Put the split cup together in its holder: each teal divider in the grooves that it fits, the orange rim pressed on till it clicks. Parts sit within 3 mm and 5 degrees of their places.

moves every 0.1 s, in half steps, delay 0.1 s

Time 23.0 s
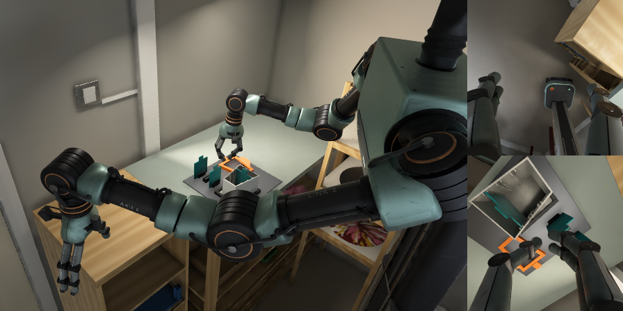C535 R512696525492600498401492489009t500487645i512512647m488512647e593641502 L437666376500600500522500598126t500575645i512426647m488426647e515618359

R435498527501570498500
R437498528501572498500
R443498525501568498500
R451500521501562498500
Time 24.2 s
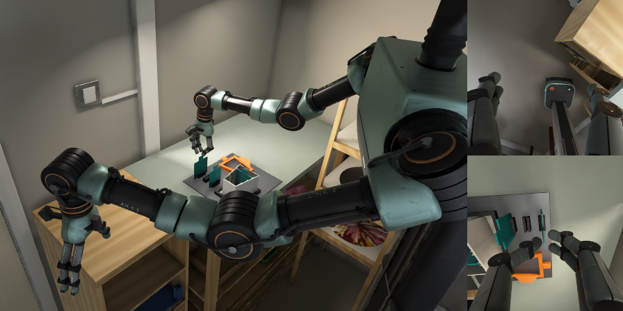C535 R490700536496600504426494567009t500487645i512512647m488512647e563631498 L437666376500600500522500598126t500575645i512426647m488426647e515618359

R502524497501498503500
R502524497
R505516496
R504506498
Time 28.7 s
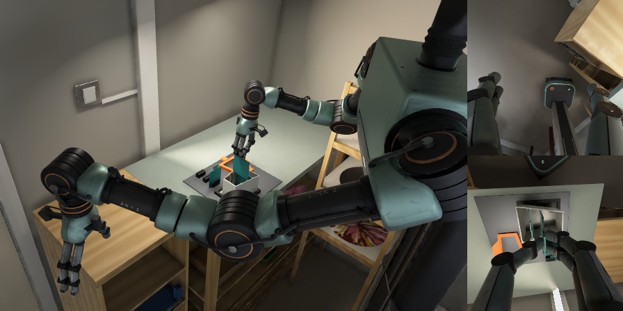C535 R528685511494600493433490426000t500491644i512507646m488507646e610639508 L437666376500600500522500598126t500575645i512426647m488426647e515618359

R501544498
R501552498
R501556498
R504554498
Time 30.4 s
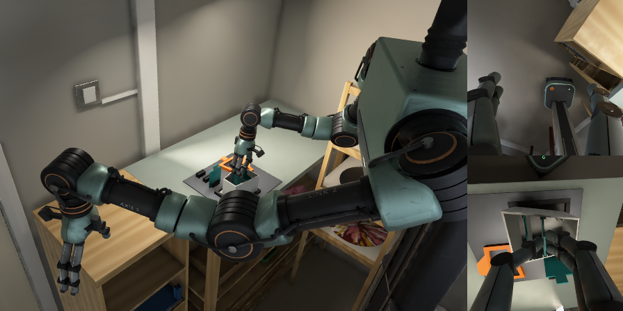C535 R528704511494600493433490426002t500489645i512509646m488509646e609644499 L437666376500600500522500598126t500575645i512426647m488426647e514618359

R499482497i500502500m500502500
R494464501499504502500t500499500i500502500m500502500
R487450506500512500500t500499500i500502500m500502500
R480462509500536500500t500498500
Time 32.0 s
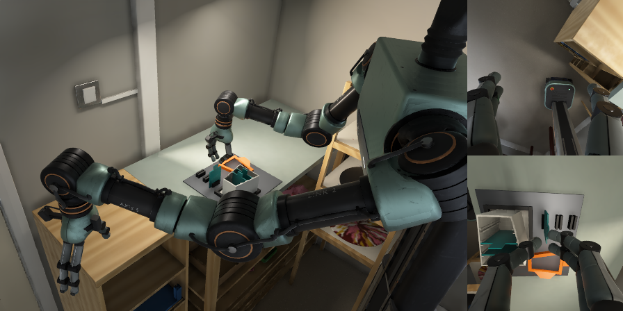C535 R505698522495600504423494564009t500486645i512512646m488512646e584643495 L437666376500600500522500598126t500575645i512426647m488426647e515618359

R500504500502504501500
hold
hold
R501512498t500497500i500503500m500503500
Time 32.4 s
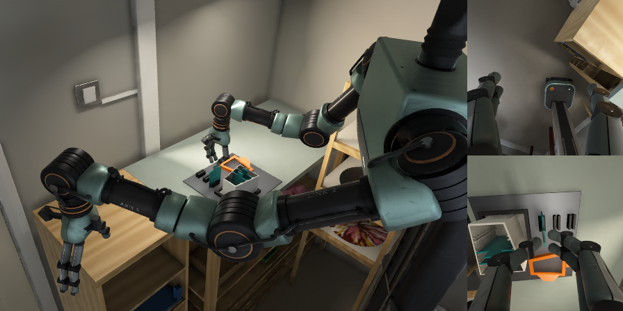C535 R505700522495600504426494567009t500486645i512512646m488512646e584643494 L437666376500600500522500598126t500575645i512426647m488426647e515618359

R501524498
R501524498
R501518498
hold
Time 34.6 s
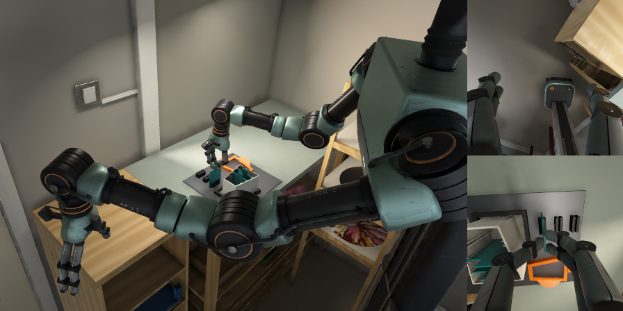C535 R505705522495600504426494567000t500491644i512507646m488507646e583643493 L437666376500600500522500598126t500575645i512426647m488426647e515618359

R501486498
R503468499
R503442499
R509416494500496500500
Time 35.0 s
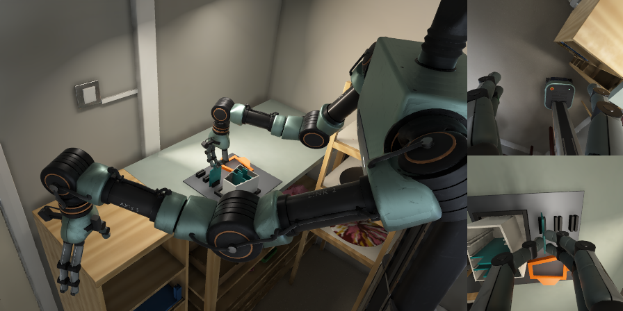C535 R505701522495600504426493567000t500491645i512506646m488506646e584643494 L437666376500600500522500598126t500575645i512426647m488426647e515618359

R518400487500490500500
R524412482500472500500
R525448480500444500500
R526476478500424500500
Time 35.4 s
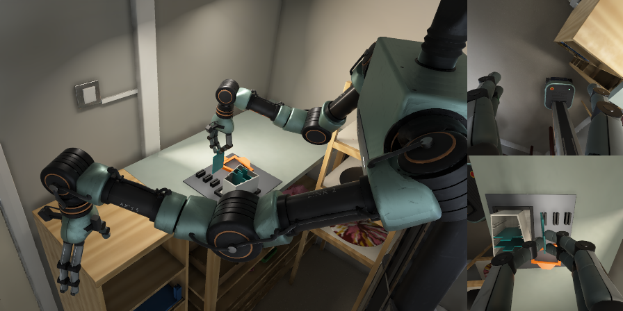C535 R508683519494600504417493555000t500491645i512506646m488506646e588642498 L437666376500600500522500598126t500575645i512426647m488426647e515618359

R527488480501418498500
R530494476501420498500
R532496473500418500500
R534498472498418499500
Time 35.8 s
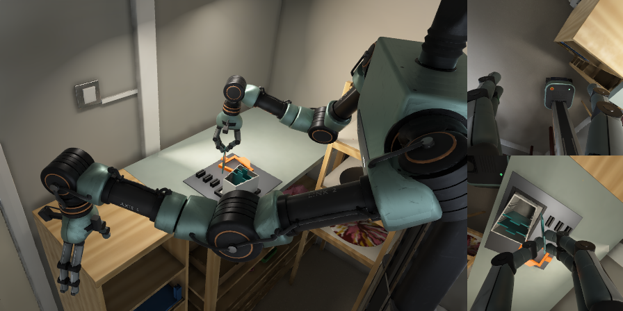C535 R513681515493600501400493500000t500491645i512506646m488506646e594643500 L437666376500600500522500598126t500575645i512426647m488426647e515618359

R533498474500418500500
R528498478500418500500
R521498482500420500500
R520500484500436500500
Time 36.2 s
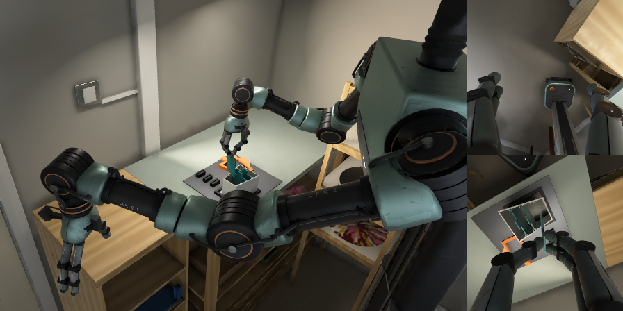C535 R519681510494600497417493444000t500491645i512506646m488506646e599643501 L437666376500600500522500598126t500575645i512426647m488426647e515618359

R522502481500464500500
R520502484500484500500
R511500490
R505498496
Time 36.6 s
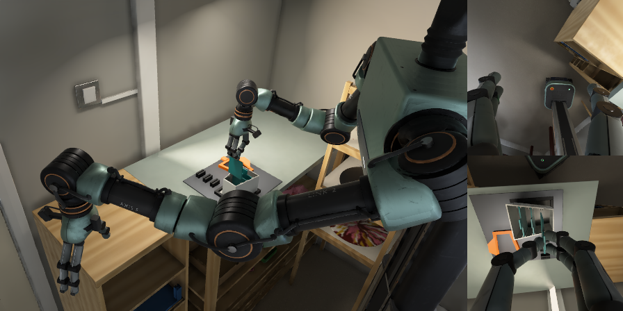C535 R522682507495600495433493426000t500491645i512506646m488506646e602643500 L437666376500600500522500598126t500575645i512426647m488426647e515618359

hold
hold
hold
R504502498497500501500
R505506496496500502500
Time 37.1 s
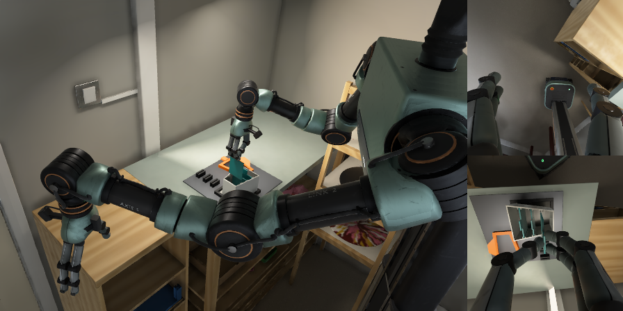C535 R523682507495600495433493426000t500491645i512506646m488506646e602643500 L437666376500600500522500598126t500575645i512426647m488426647e515618359

R505514496
R504520498499500502500
R502532497
R502544497
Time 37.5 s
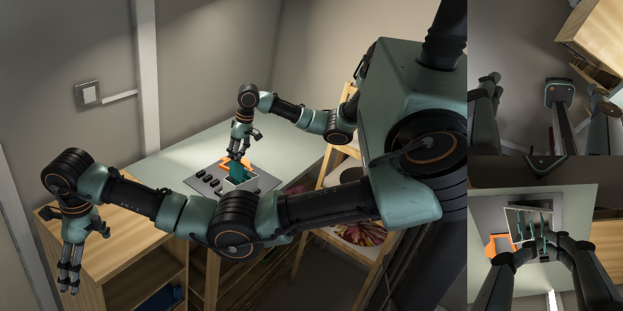C535 R523685506494600493433491426000t500491645i512506646m488506646e604643500 L437666376500600500522500598126t500575645i512426647m488426647e515618359

R501554498
R503556499
R503552499
R504542498
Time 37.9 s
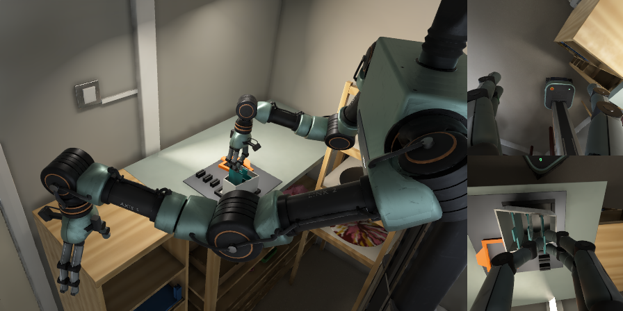C535 R523697506494600493433491426000t500491645i512506646m488506646e605646495 L437666376500600500522500598126t500575645i512426647m488426647e515618359

R503532499
R501520498
R501510498
hold
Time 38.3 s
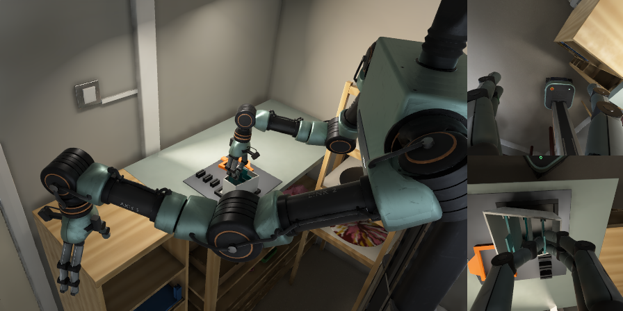C535 R523704506494600493433491426000t500491645i512507646m488506646e604647493 L437666376500600500522500598126t500575645i512426647m488426647e515618359

R503498499
hold
Rt500507497i500494497m500494497
Rt500502499i500498499m500498499
R501498498t500499500i500501500m500501500
Rt500498500i500502500m500502500
R499496497t500497500i500503500m500503500
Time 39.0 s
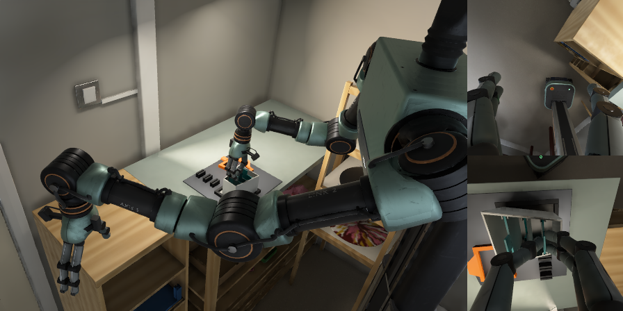C535 R523704506494600493433491426002t500489645i512508647m488508647e604647493 L437666376500600500522500598126t500575645i512426647m488426647e515618359

R499488497i500503500m500503500
R502482497t500498500i500503500m500503500
R503486499i500503500m500503500
hold
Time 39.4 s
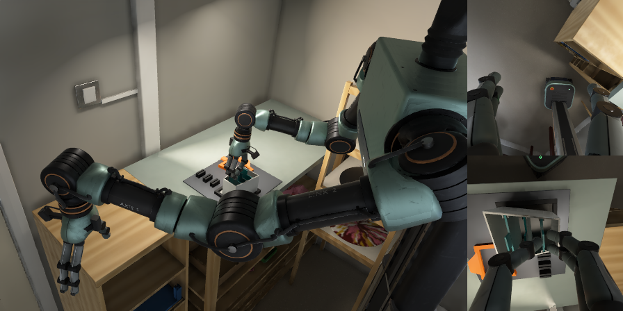C535 R523702506494600493433491426007t500487645i512511646m488511646e605647493 L437666376500600500522500598126t500575645i512426647m488426647e515618359

hold
hold
R501480498t500495500i500505500m500505500
R503462507t500487500i500513500m500513500
R506464535503500499500t500479500i500521500m500521500
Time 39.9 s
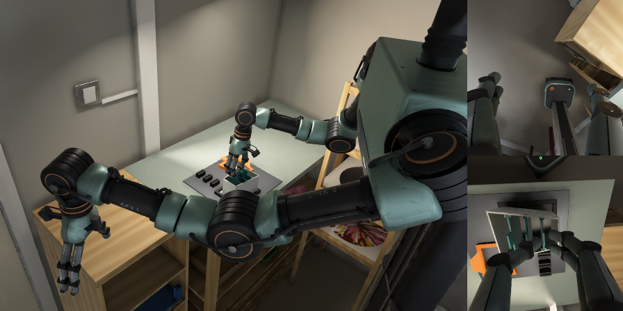C535 R523699506494600493433491426013t500484645i512515646m488514646e604647494 L437666376500600500522500598126t500575645i512426647m488426647e515618359

R512476567505500496500t500475500i500526500m500526500
R514490585503500495500t500473500i500528500m500528500
R516496593503500495500t500472500i500528500m500528500
R515498595505500496500t500472500i500528500m500528500
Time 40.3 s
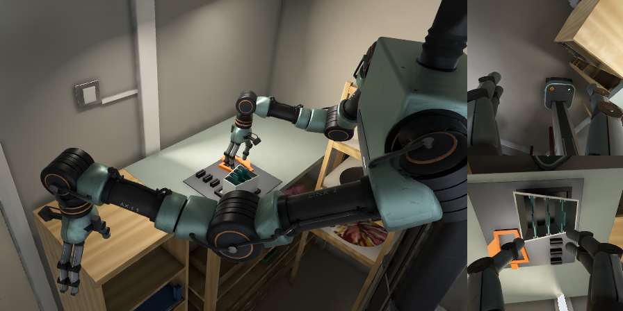C535 R525695520497600496433495426072t500455646i512544647m488544647e605642503 L437666376500600500522500598126t500575645i512426647m488426647e515618359

R514498592508500495500t500478501i500522500m500522500
R515508588508500495500i500515499m500515499
R514518585508500495500t500493499
R514540575508500495500t500497499
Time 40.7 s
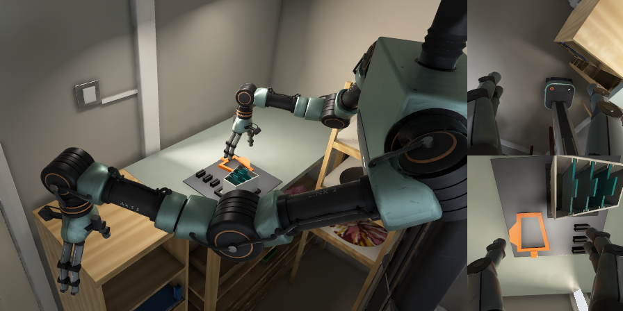C535 R528698542501600500433501426125t500429646i512571647m488571647e602634513 L437666376500600500522500598126t500575645i512426647m488426647e515618359

R511558564
R507572540
R505574522
R504564505
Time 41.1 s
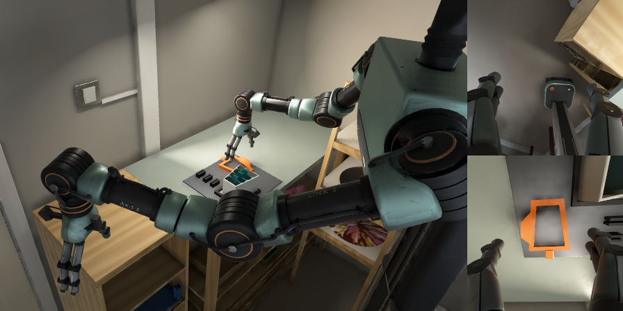C535 R529712553502600502433503426126t500427645i512571647m488571647e595635511 L437666376500600500522500598126t500575645i512426647m488426647e515618359

R504544498
R502518497
hold
R502498497
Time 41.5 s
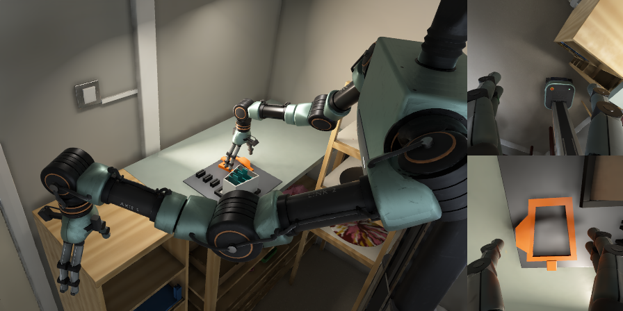C535 R530718553502600502433503426126t500427645i512571647m488571647e592636509 L437666376500600500522500598126t500575645i512426647m488426647e515618359

hold
hold
hold
R501514498t500503501i500498501m500498501
R501530498t500507502i500495501m500495501
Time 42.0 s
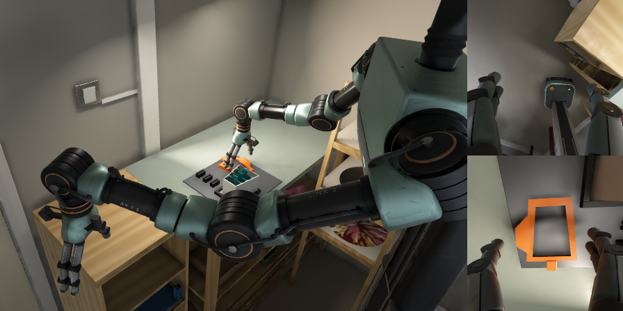C535 R530718553502600502433503426126t500427645i512571647m488571647e592636509 L437666376500600500522500598126t500575645i512426647m488426647e515618359

R502530497t500503501i500498501m500498501
R499518497t500505501i500496501m500496501
R502508497t500498499i500502499m500502499
Rt500502500i500498500m500498500
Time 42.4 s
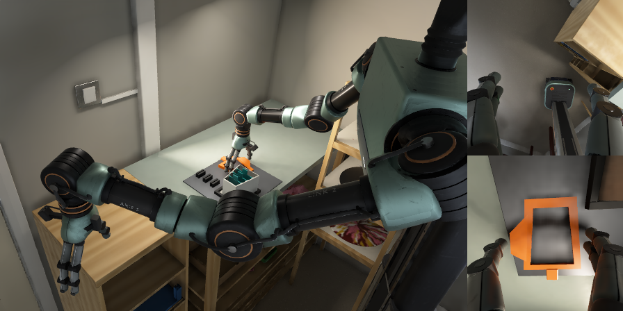C535 R529724553502600502433503426118t500433647i512568648m488568648e588636507 L437666376500600500522500598126t500575645i512426647m488426647e515618359

Rt500506501i500495501m500495501
Rt500498499i500501499m500501499
R501498498t500501499i500499499m500499499
Rt500501499i500499499m500499499
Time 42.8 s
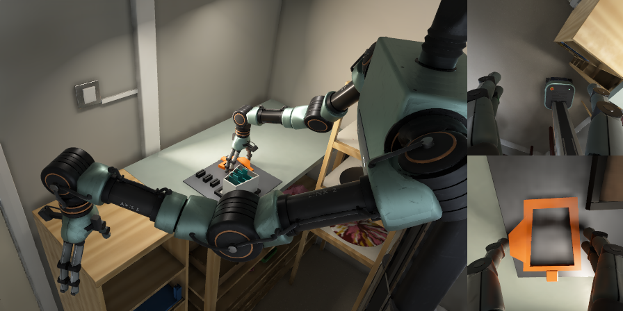C535 R530725553502600502433503426116t500434647i512566648m488566648e589636507 L437666376500600500522500598126t500575645i512426647m488426647e515618359

Rt500503499i500497499m500497499
Rt500503500i500496500m500496500
Rt500503500i500496500m500496500
Ri500495500m500495500
Rt500502500i500495500m500495500
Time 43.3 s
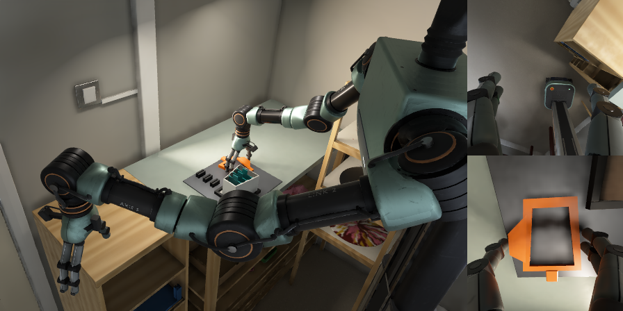C535 R530725553502600502433503426107t500437646i512562647m488562647e588636507 L437666376500600500522500598126t500575645i512426647m488426647e515618359

Rt500498500i500495500m500501500
Ri500495500
Rt500498500i500495500
Rt500504500i500498500m500497500
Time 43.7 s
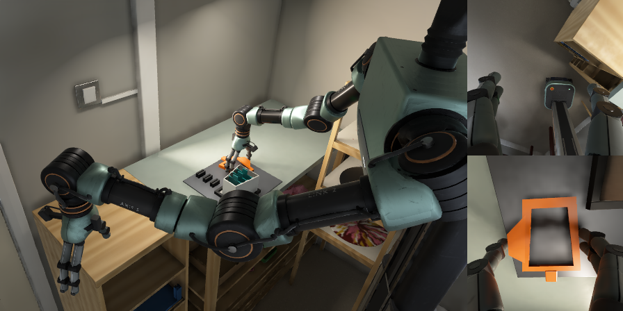C535 R530725553502600502433503426107t500435646i512556647m488562647e588636507 L437666376500600500522500598126t500575645i512426647m488426647e515618359

Rt500513501i500493501m500490501
Rt500521502i500488501m500485502
Rt500521502i500483501m500484502
Rt500521501i500481500m500483501
hold
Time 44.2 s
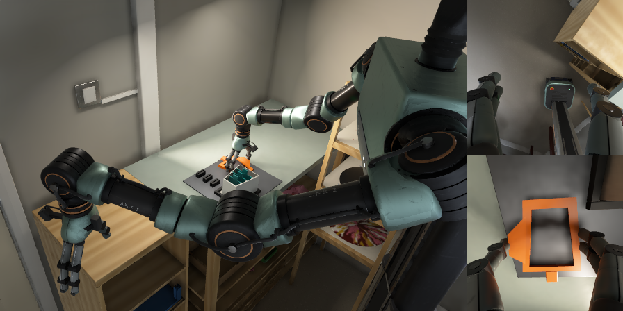C535 R530725553502600502433503426101t500439646i512555647m488559647e588636507 L437666376500600500522500598126t500575645i512426647m488426647e515618359

R501492498m500483501
R501474498i500482501
R503448499
R502418497
R503396495
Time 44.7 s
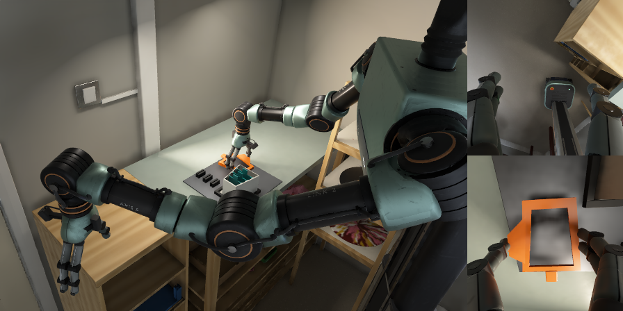C535 R529720553502600502433503426101t500439646i512555647m488559647e591636509 L437666376500600500522500598126t500575645i512426647m488426647e515618359

R502392478498504499500
R502404461498512499500
R500434455498534499500
R500462455498556499500
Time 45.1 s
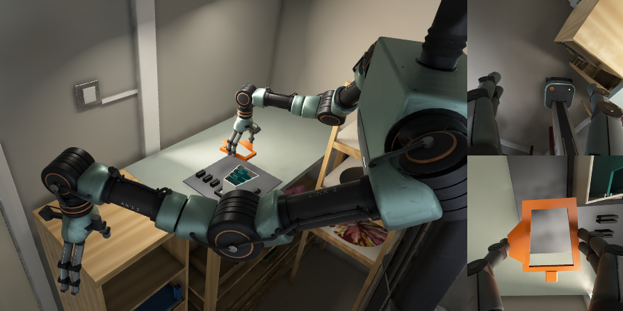C535 R529697548502600503428503430101t500439646i512555647m488559647e602633515 L437666376500600500522500598126t500575645i512426647m488426647e515618359

R501482453498566499500
R501488446500568500500
R501494439500570500500
R503496433498570499500
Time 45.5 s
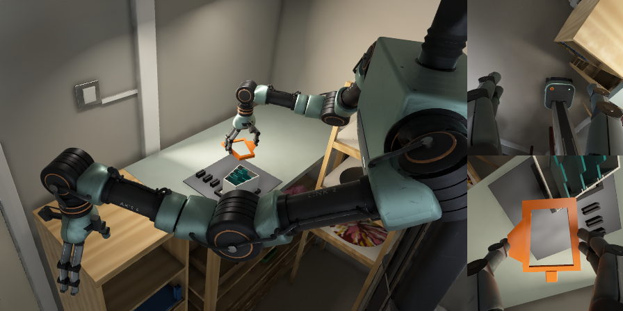C535 R529694538503600501404503471101t500439646i512555647m488559647e604635512 L437666376500600500522500598126t500575645i512426647m488426647e515618359

R503498433498570499500
R500496433500568500500
R500498433500568500500
R503498433498568499500
